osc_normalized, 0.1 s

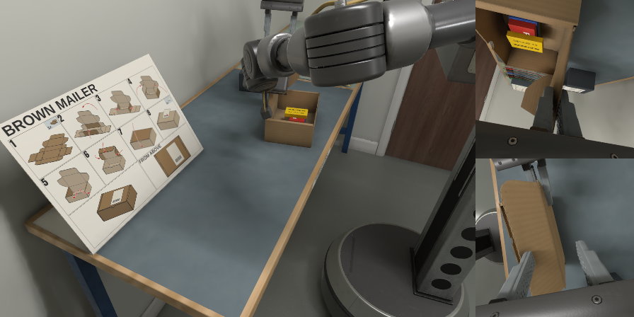R 549 47 274, 1 21 -98, 100 5 2, 56. L 541 134 158, 5 -81 -58, 100 5 1, 7. Base. Camera 339 984 566, 27 -75 -60, -94 -33 -1

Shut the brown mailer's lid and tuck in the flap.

[-0.034, -0.003, -0.047, -0.001, 0.029, -0.011, -0.02, 0.000, 0.000, 0.000, 0.000, 0.000, 0.000, 1.00, 0.000, 0.000, 0.000]
